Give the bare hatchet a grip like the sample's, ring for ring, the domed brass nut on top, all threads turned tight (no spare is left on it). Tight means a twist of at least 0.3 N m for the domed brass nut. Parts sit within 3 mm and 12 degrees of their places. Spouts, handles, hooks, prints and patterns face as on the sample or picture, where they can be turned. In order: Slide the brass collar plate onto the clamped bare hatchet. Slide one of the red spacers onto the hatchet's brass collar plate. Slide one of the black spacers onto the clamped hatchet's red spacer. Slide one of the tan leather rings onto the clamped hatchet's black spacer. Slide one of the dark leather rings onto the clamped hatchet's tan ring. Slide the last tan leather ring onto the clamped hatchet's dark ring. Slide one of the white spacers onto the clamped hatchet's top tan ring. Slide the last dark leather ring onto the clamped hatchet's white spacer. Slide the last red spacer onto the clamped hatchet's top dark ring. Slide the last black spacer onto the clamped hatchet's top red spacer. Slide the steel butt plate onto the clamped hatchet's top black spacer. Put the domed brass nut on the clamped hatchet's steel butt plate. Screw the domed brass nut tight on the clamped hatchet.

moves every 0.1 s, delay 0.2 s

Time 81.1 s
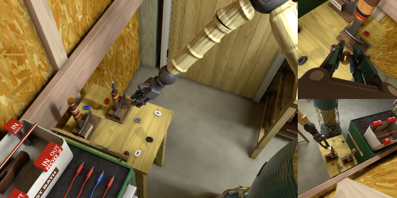C556 R486768436440579492486500599025e599632443

R493464497500482500500
R493464497500482500500
R492464498500482500500
R491464498499482500500
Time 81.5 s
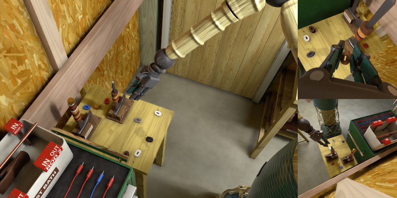C556 R483752435444579476460499592025e609631449

R490465497499482500500e507511513
R488466498500482500500e502512511
R485468499500482500500
R483471499499483500500
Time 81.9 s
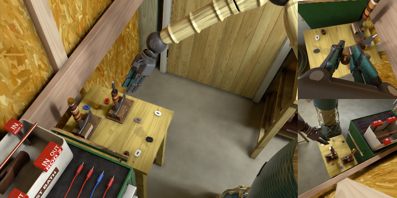C556 R479736434453580462436500577025e612634453

R479475498499483500500
R476479499500482500500
R474486500500483500500
R474492501500485500500
